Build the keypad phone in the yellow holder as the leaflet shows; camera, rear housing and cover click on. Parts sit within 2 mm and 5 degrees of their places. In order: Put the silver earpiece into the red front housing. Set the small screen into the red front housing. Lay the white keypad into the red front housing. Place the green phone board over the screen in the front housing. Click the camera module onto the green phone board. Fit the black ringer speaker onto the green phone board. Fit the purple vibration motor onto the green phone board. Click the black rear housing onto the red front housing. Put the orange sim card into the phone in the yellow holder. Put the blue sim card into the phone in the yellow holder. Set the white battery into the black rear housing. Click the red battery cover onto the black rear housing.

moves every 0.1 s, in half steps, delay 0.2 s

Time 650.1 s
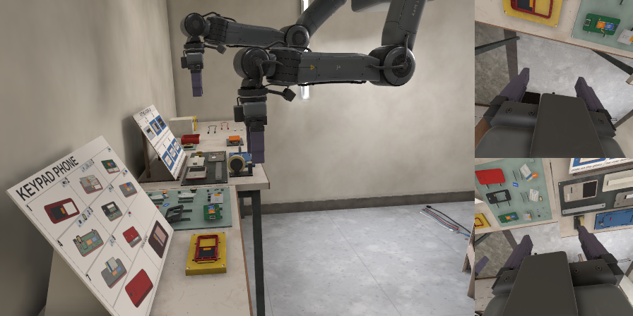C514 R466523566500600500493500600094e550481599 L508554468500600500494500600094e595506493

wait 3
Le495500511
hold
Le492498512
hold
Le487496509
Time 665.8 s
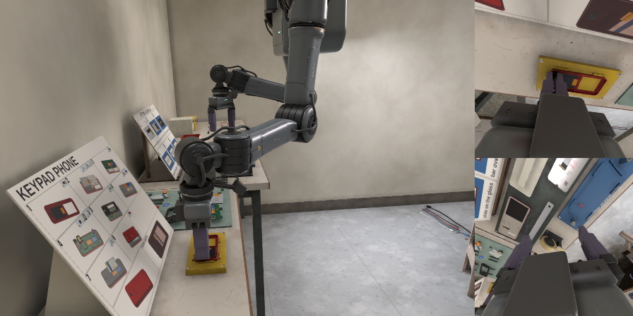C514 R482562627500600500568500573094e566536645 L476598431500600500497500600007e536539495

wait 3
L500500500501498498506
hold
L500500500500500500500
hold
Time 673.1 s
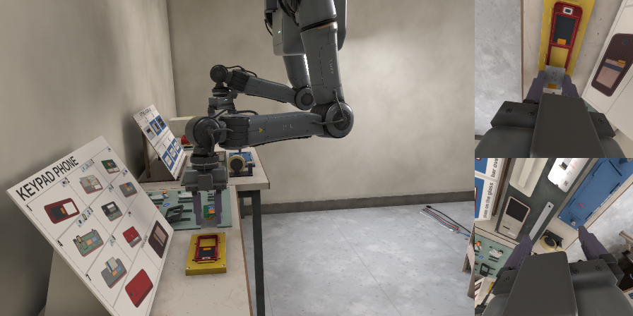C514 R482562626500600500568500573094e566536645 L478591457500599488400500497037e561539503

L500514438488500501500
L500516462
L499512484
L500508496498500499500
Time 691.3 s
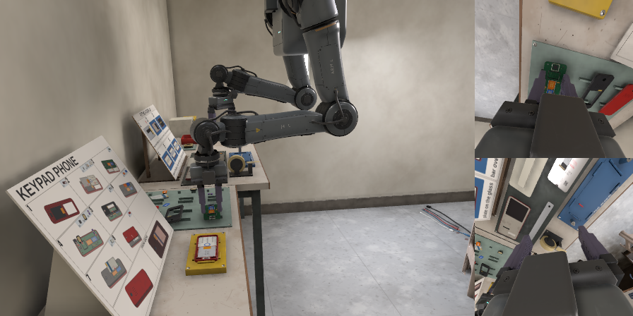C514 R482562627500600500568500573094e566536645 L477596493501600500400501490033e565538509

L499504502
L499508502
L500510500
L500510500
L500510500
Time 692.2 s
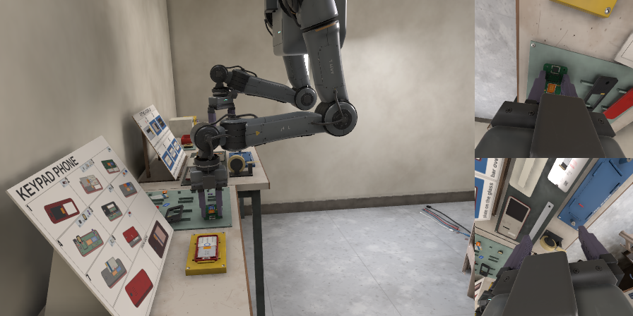C514 R482562627500600500568500573094e566536645 L477599493501600500400501490033e565538509

L500500500500500500489
hold
hold
hold
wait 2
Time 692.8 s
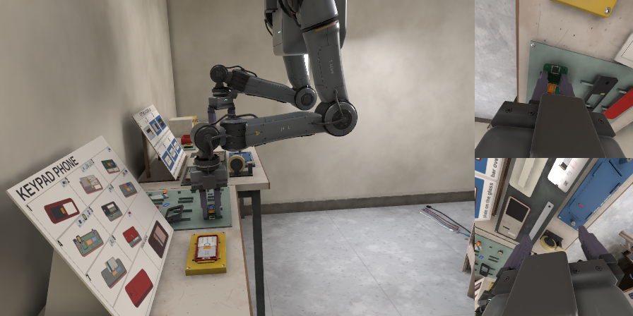C514 R482562627500600500568500573094e566536645 L477599493501600500400501490025e565538509

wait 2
L500494500
L500488500
L502482501
L501480498
L499486497
hold
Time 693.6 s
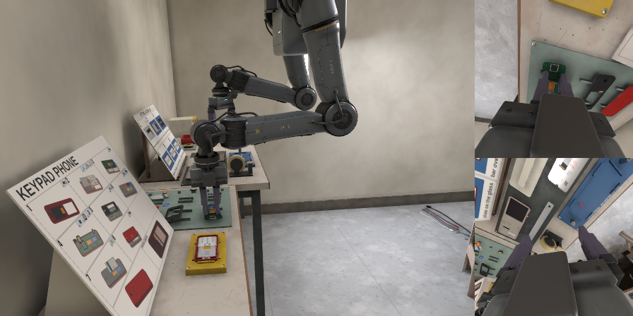C514 R482562627500600500568500573094e566536645 L477597493501600500400501490022e565538509

hold
L500494500
L500488500
L500488500
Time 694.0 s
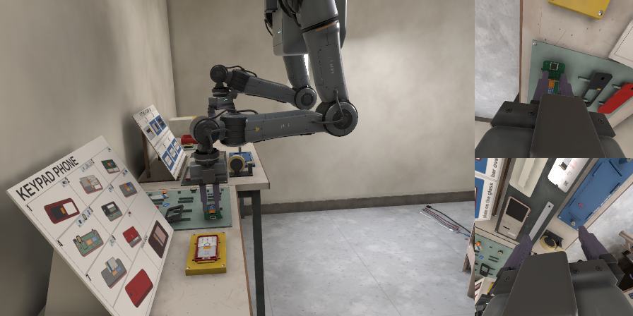C514 R482562627500600500568500573094e566536645 L477595493501600500400501490022e565538508

L502490501500500500511
L502496501
L502506501500498500500
L502516501
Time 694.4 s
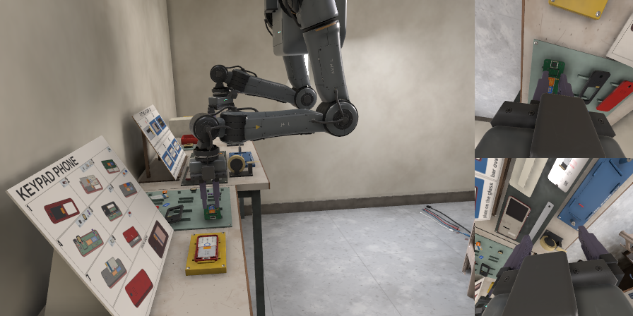C514 R482562627500600500568500573094e566536645 L477593493501600500400501490022e566538508

L502520501
L502516501
L500508500
hold
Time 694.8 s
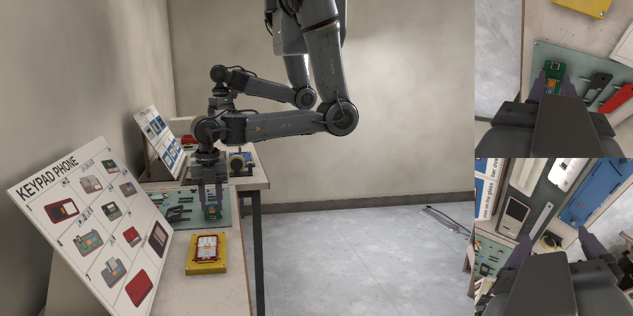C514 R482562627500600500568500573094e566536645 L477595493501600500401501489033e566538508

hold
hold
L500506500499500502500
L500512500
L502514501
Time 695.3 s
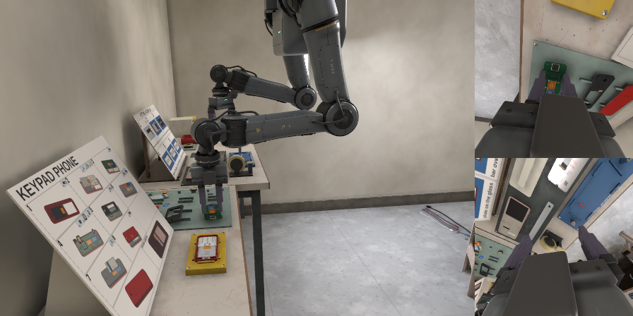C514 R482562627500600500568500573094e566536645 L477596493501600500401501489033e566538509

L499510502
L500508500
L500506500
L500504500
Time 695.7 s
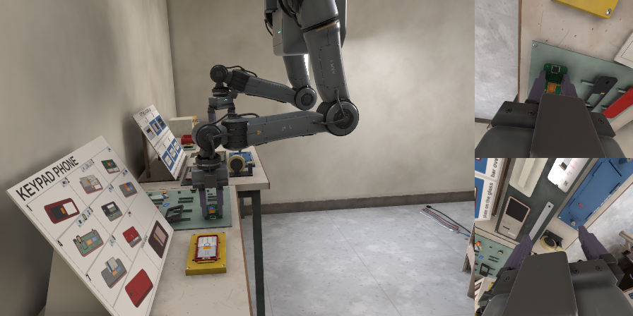C514 R482562627500600500568500573094e566536645 L477599493500600500401500489033e566538509

hold
hold
L500504500500500500489
hold
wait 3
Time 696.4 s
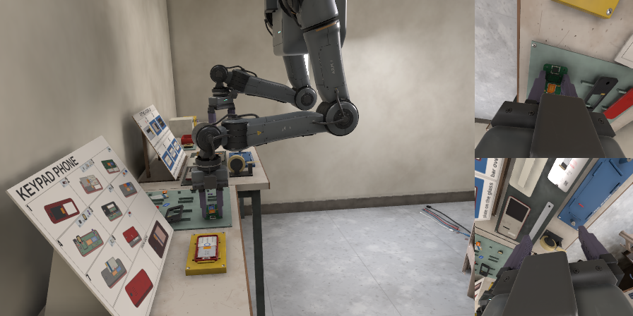C514 R482562626500600500568500573094e566536645 L477599493500600500401500489033e566538509

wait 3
L500496500
L502490501
L500482500
L499476497
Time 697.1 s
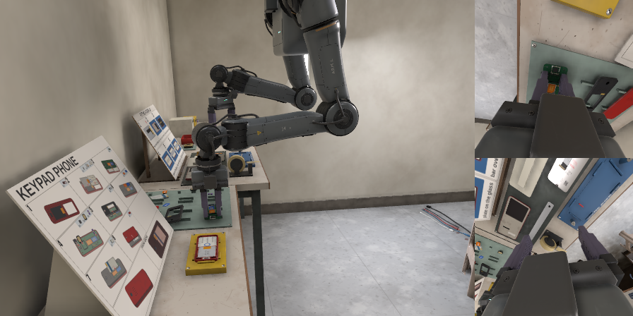C514 R482562627500600500568500573094e566536645 L477599493500600500401500489025e566538509

L500474487
L501476470
L499482440500502500500
L500488414500504500500
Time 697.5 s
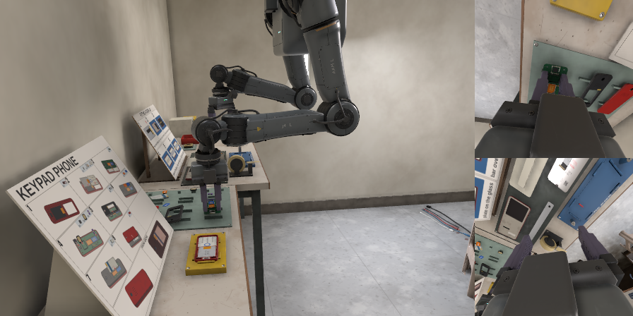C514 R482562627500600500568500573094e566536645 L478595492500600500401500489025e566538508

L500494392500504500500
L501498379500504500500
L499500374500504500500
L501502375498504499500
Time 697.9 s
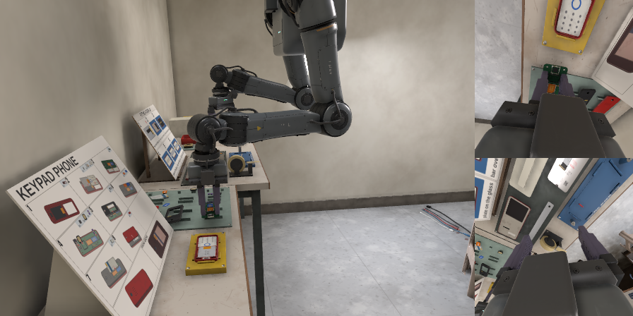C514 R482562627500600500568500573094e566536645 L478592474500600500400500491025e560539511

L500504385498504499500
L500508401
L500514429499502502500
L500518458
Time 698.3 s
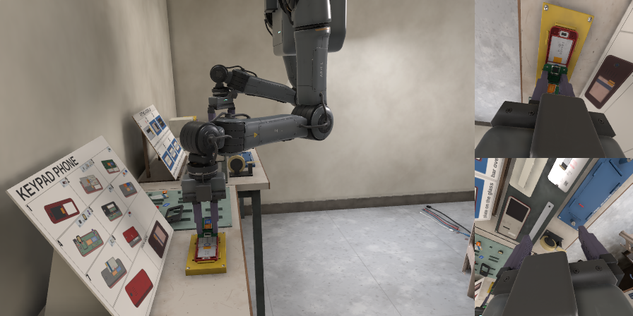C514 R482562626500600500568500573094e566536645 L478592448500600501400500495025e547540506

L501514483
L501506494498500499500
L500504500
hold
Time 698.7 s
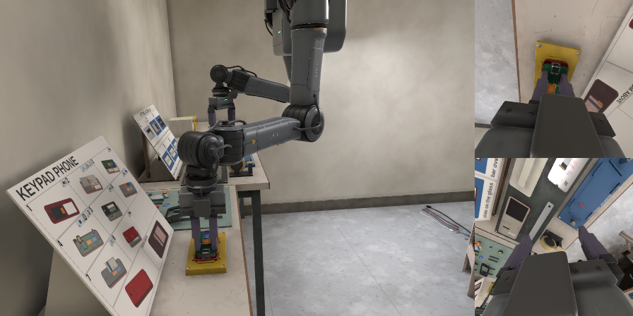C514 R482562627500600500568500573094e566536645 L478595437499600501400499495025e541540501

hold
hold
L500502500
L500506500
L500508500
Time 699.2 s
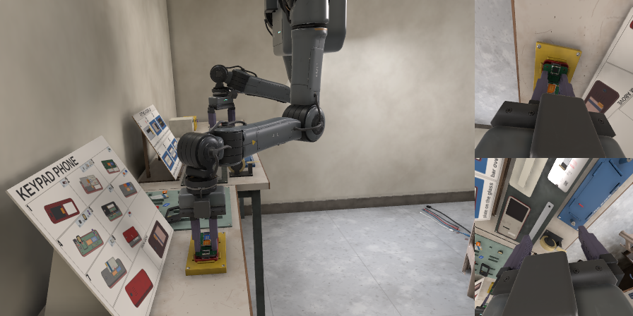C514 R482562627500600500568500573094e566536645 L478596437500600500400500496025e542540501

L498508499
L498506499
L500504500
hold
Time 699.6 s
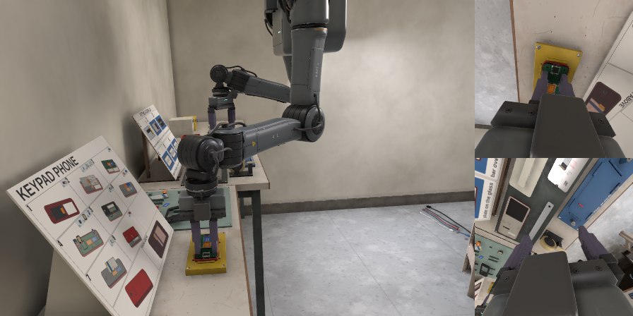C514 R482562627500600500568500573094e566536645 L478597437500600500400500496025e542540501

hold
hold
L502502501500500500505
hold
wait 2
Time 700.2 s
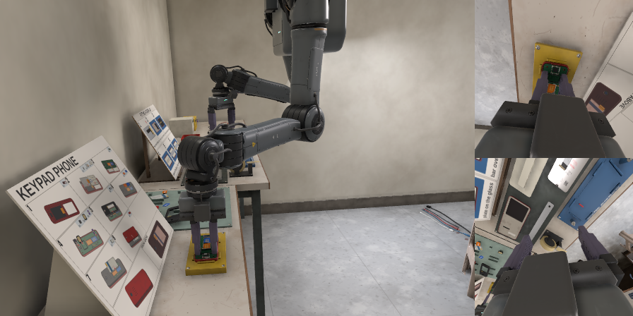C514 R482562627500600500568500573094e566536645 L478598437499600500400499495025e542540501

hold
hold
hold
hold
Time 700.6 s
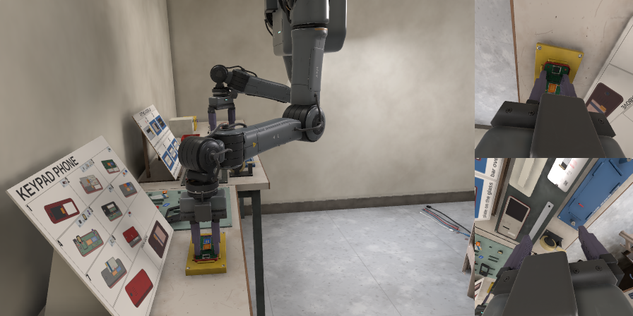C514 R482562626500600500568500573094e566536645 L478598437500600500400500496030e542540501

hold
L500490500
L499482502500502500500
L500478513500506500500
L500478529500514500490
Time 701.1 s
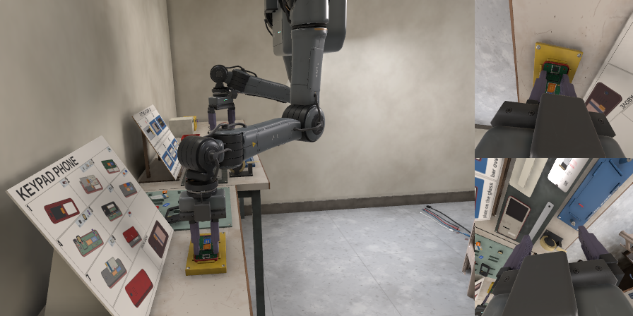C514 R482562627500600500568500573094e566536645 L478597437500600500400500496030e542540501

L502484556500526500500
L502488580500538500500
L503496603500548500500
L503500616500554500500
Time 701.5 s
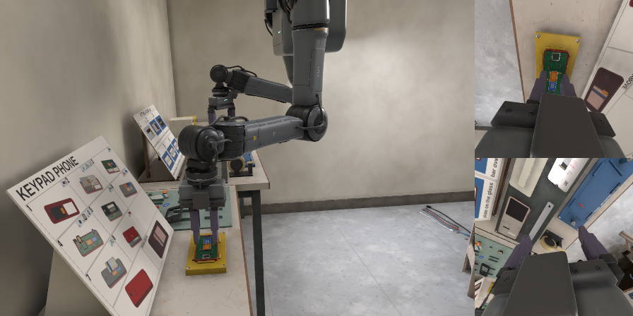C514 R482562626500600500568500573094e566536645 L478593444500600500400500507030e545540505

L503500621500556500500
L503500621501558498500
L501500620501558498500e544492518
L501500620502558501500e539492511
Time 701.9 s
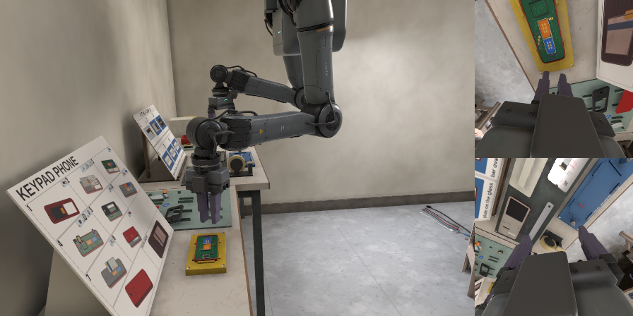C514 R482562627500600500568500573094e566536645 L478592468500600499410500545020e558539513

L501502622502556501500e535492496
L501502620502556501500
L500500619500558500500
L501500620500558500500
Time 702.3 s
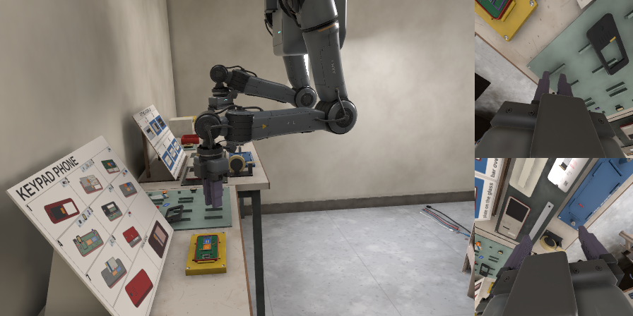C514 R482562627500600500568500573094e566536645 L479592495500600499438500578020e567537514

L501500620503556499500
L500502619503556499500
L498508607500552500500
L500514590500544500500
